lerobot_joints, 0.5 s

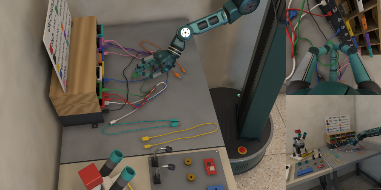R joints -24 -12 89 46 -38 24, 445 187 75, 88 20 -42, 39 -81 44, 3, tips 0 -9 153, 9 5 154, -8 5 153. Torso joints 766. Base. Camera 245 1081 1058, 13 -61 -78, -99 -14 -6
{"j1.pos": -23.8, "j2.pos": -12.5, "j3.pos": 88.8, "j4.pos": 45.9, "j5.pos": -38.3, "j6.pos": 24.5, "grip.pos": 2, "thumb_x.pos": 0.0, "thumb_y.pos": -8.7, "thumb_z.pos": 152.7, "index_x.pos": 9.3, "index_y.pos": 5.4, "index_z.pos": 153.8, "middle_x.pos": -8.3, "middle_y.pos": 4.8, "middle_z.pos": 153.3, "t1.pos": 766.0, "forward.pos": 0.0, "left.pos": 0.0, "turn_left.pos": 0.0}

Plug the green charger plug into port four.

{"j1.pos": -13.4, "j2.pos": -12.5, "j3.pos": 83.3, "j4.pos": 48.1, "j5.pos": -35.8, "j6.pos": 21.4, "grip.pos": 0, "thumb_x.pos": 0.0, "thumb_y.pos": -8.6, "thumb_z.pos": 152.1, "index_x.pos": 6.9, "index_y.pos": 3.9, "index_z.pos": 152.8, "middle_x.pos": -7.4, "middle_y.pos": 4.2, "middle_z.pos": 152.8, "t1.pos": 766.0, "forward.pos": 0.0, "left.pos": 0.0, "turn_left.pos": 0.0}
